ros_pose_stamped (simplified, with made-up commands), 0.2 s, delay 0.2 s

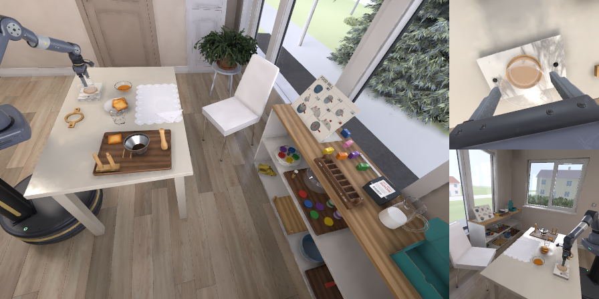R 588 264 99, 0 1 -100, -50 -87 0, 96. Base. Camera 278 -1300 942, 53 40 -74, 69 -71 11
pose: {position: {x: 0.5878, y: 0.2639, z: 0.0990}, orientation: {x: -0.966, y: 0.259, z: 0.001, w: 0.003}}
gripper: {position: 0.0963}
base: {forward: 0.0000, left: 0.0000, turn_left: 0.000}

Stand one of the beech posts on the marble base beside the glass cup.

pose: {position: {x: 0.5811, y: 0.2439, z: 0.1469}, orientation: {x: -0.970, y: 0.242, z: -0.002, w: 0.004}}
base: {forward: -0.0003, left: -0.0001, turn_left: 0.000}
